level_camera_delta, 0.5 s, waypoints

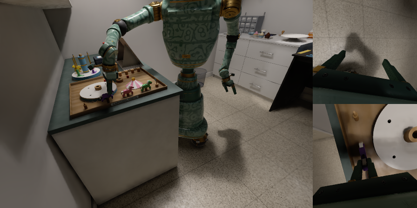R -284 366 700, -19 98 -9, -47 -1 88, 16. L 654 691 1177, 41 89 -22, 16 -31 -94, 110. Base. Camera 1233, -4 55 83, 100 6 0

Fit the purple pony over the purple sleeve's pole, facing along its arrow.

R460430554500475499494 L500500500 B500500500
